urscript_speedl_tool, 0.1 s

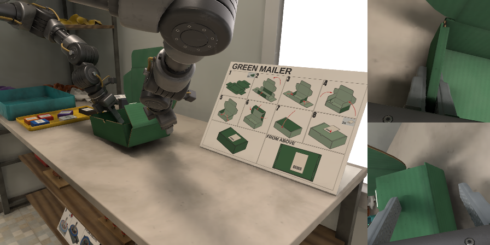R -65 246 850, -1 57 82, 44 74 -51, 80. L -250 320 1071, 44 86 26, 65 -11 -75, 9. Base. Camera 354, 0 29 96, 100 0 0

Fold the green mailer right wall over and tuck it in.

speedl(in_tool([-0.052, -0.040, 0.088, 0.18, -0.01, 0.10]), a=5) # right
rq_move(70) # right
speedl(in_tool([-0.002, 0.011, 0.005, 0.27, 0.00, 0.13]), a=5) # left
rq_move(255) # left
set_base([0.000, 0.000, 0.00])
